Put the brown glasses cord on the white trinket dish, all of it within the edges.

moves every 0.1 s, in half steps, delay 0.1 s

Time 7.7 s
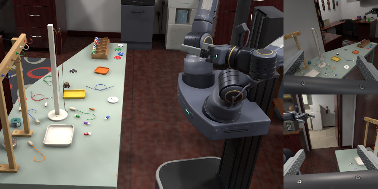C531 R510619662493507400400497506110e592611713 L546621522425510565565524572110e642613542

hold
L495500503
L485502510502496499495
L465506520502492499500
L446508530503488498495
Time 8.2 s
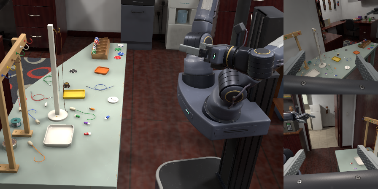C531 R510619662493507400400497506110e592611713 L544621523424510564564523573105e642613542

L428510539504486495500
L413514546504482495495
L408516549504480495500
L409514551504480495495
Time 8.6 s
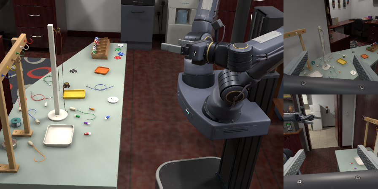C531 R510620662493507400400497506110e592611713 L527624532417511555556519580095e640611544

L406514553505480497500
L406516551505480497495
L408516549504480495500
L408514549504480495495
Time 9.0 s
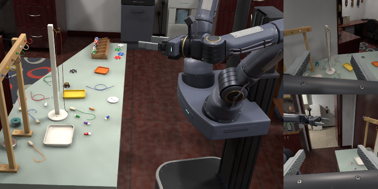C531 R510619662493507400400497506110e592611713 L507627543411512543545514588085e634608542

L408512549505480497500
L408514552507480496495
L418514546505482497500
L433510536503484498500
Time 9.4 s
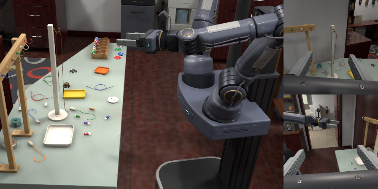C531 R510620662493507400400497506110e592611713 L487631554406514531532509594075e620604539

L442508532503486498500
L450506530503488498495
L454506525503490498500
L457506523503490498500
